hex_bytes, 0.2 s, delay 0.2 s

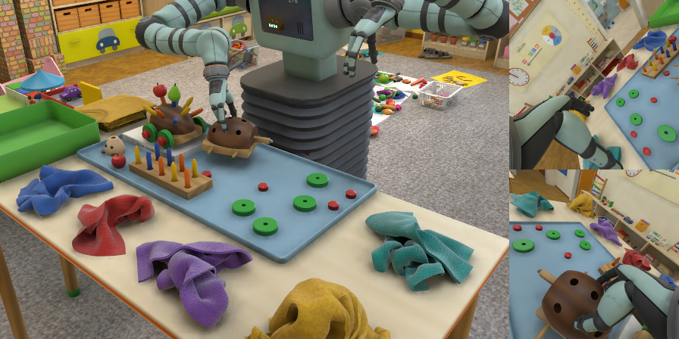R -65 505 1177, 32 95 6, -30 16 -94, 34, tips 12 6 105, 14 68 105, 5 38 53. L 213 304 1003, 0 100 0, 66 0 75, 81, tips 13 10 103, 18 -89 104, 3 -90 105. Base. Camera 609, 0 47 88, 100 1 0

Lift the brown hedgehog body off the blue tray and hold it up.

7D27E77AB8E6792518C38800800800800800800800800800800800800800800800000800800800800800800800800800800800800
